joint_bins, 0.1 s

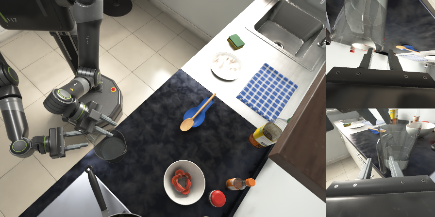R joints 50 -14 35 75 -78 86, 573 193 992, -19 96 -20, 98 19 0, 40. L joints 31 -5 104 -57 -109 55, 557 309 1060, 26 73 -64, -96 27 -9, 36. Torso joints 800. Camera 796 419 1779, -41 12 -91, 6 99 10

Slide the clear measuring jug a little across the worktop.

132 126 121 127 131 125 0 125 134 136 133 128 129 65 128
